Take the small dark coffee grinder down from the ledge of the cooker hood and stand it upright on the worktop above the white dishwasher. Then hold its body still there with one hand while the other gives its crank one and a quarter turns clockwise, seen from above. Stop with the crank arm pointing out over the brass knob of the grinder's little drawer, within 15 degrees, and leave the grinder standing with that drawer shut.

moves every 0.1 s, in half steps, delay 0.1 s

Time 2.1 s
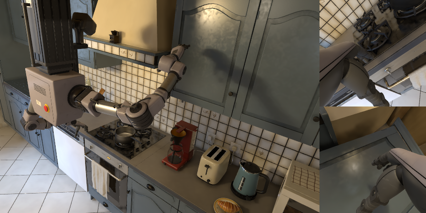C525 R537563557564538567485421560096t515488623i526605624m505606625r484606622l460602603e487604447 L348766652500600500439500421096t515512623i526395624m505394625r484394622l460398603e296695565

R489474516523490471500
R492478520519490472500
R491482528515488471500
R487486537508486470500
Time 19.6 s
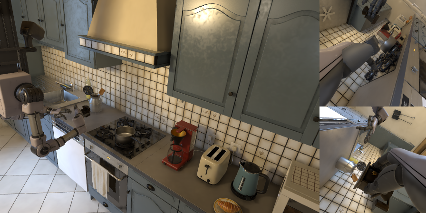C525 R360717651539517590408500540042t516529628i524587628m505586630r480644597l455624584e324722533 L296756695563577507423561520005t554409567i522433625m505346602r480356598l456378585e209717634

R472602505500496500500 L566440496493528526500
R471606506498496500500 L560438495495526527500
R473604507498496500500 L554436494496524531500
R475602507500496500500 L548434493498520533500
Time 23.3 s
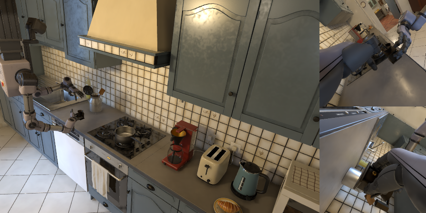C525 R324758715550517585414500551042t516529628i524587628m505586630r480644597l455624584e268723611 L299733759523596482424529558005t554409567i522433625m505347602r480356598l456378585e213711736

hold
hold
hold
hold
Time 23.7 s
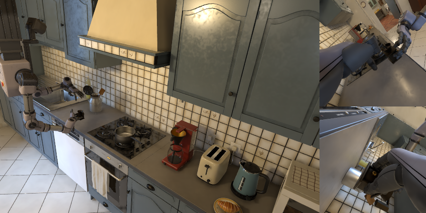C525 R324758714550518585414500551042t516529628i524587628m505586630r480644597l455624584e268723611 L300733758523596482424529558005t554409567i522433625m505347602r480356598l456378585e213711736

hold
R501538519 L529516476
R502574533 L560532451
R503580531 L573540440
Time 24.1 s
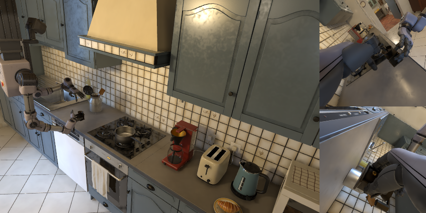C525 R324764717550517585414500551042t516529628i524587628m505586630r480644597l455624584e269723613 L303735755523596482424529558005t555409567i522433625m505347602r480356598l456378585e215712734

R503568518 L571542440
R500550506 L564548443
R501534502 L563554446
R501524502 L562558448
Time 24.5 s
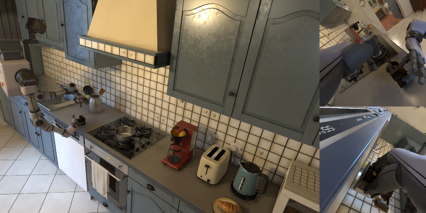C525 R325777720550517585414500551042t516529628i524587628m505586630r480644597l455624584e275722622 L318745742523596482424529558005t555409567i522433625m505347602r480356598l456378585e226714724

R501518502 L559558452
R500516500 L550556457
R499516498 L541548463
R499514498 L526530477
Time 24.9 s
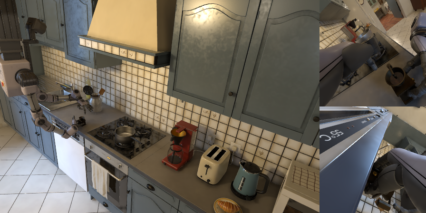C525 R325780721550516585414499551042t513530628i524587628m505587630r480644597l455624584e277722625 L330757732523596482424529558005t554409567i522433625m505347602r480356598l456378585e235712718

hold
R499512498
hold
hold
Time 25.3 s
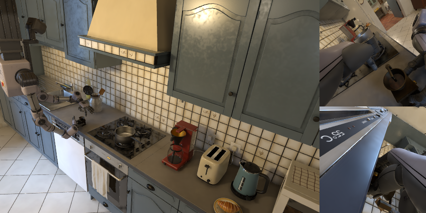C525 R325781721550516585414499551042t511530627i524587628m505587630r480644597l455624584e278722625 L332760730523596482424529558005t555409567i522433625m505347602r480356598l456378585e238711716

hold
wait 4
L499520498
L500538496
L500544489
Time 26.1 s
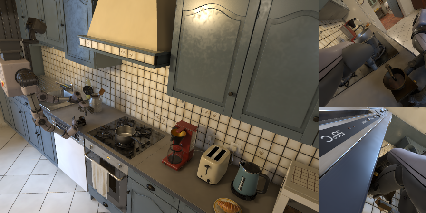C525 R325781721550516585414499551042t511530627i524587628m505587630r480644597l455624584e278722625 L332761730523596482424529558005t554409567i522433625m505347602r480356598l456378585e238711716

L501534485
L495524476
L491510471
L483502468
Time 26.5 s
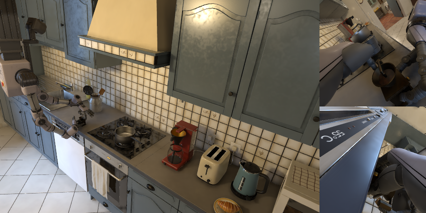C525 R325781721550516585414499551042t511530627i524587628m505587630r480644597l455624584e278722625 L332769727523596482424529558005t554409567i522433625m505347602r480356598l456378585e238712715

L474500467
L468502472
L464502478
L458502486
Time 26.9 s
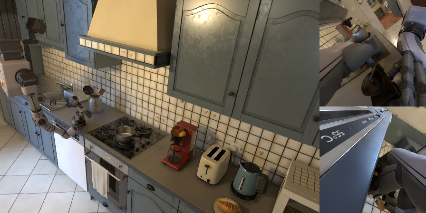C525 R325781721550516585414499551042t511530627i524587628m505587630r480644597l455624584e278722625 L328769721523596482424529558006t555409567i522432625m505347602r480356598l456378585e233716708

L457502493
L460502501
L459500505
L458500514
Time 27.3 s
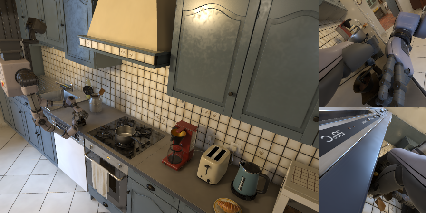C525 R325781721550516585414499551042t511530627i524587628m505587630r480644597l455624584e278722625 L320769719523596482424529558007t554409567i523429626m505347602r480356598l456378585e226719705

L461502521
L468500527
L472500532
L478500538
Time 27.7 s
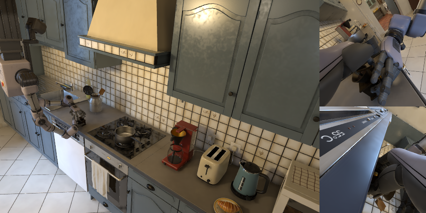C525 R325781721550516585414499551042t511530627i524587628m505587630r480644597l455624584e278722625 L313769723523596482424529558008t555409567i523428626m505347602r480356598l456378585e220720706

L485500544
L496500545
L503500546
L513500544
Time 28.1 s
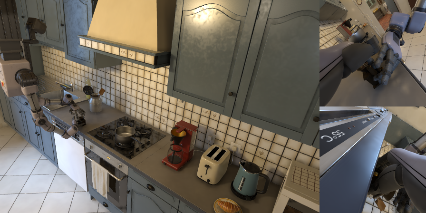C525 R325781721550516585414499551042t511530627i524587628m505587630r480644597l455624584e278722625 L310769731523596482424529558008t555409567i523428626m505347602r480356598l456378585e219719712

L520500542
L528498534
L535498529
L538498522
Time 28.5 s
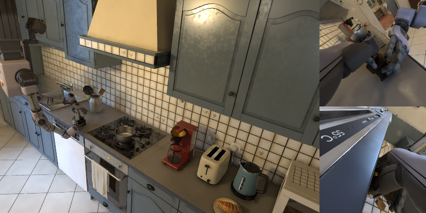C525 R325781721550516585414499551042t511530627i524587628m505587630r480644597l455624584e278722625 L314769739523596481425529559007t554409567i523428626m505347602r480356598l456378585e226715721

L542498514
L543498507
L542498499
L543498490
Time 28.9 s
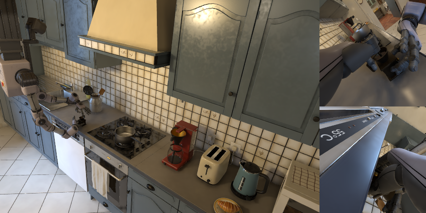C525 R325781721551516585414499551043t511530627i524587628m505587630r480644597l455624584e278722625 L322769741523596482425529559004t554409567i522434625m505347602r480356598l456378585e234711724

L540498481
R496510495 L535498474
L530498467
L522498464
